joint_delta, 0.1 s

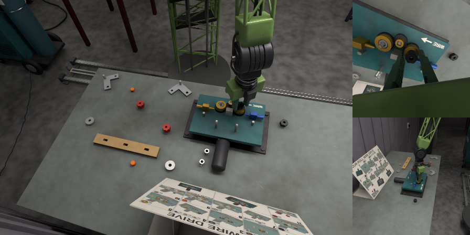R joints 4 51 109 0 20 168, 821 -51 939, 0 0 -100, -14 99 0, 34. Torso joints 816. Base. Camera 1264 -305 1648, -54 3 -84, 20 97 -10

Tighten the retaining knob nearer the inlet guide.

R500500500500500415507 B500500500
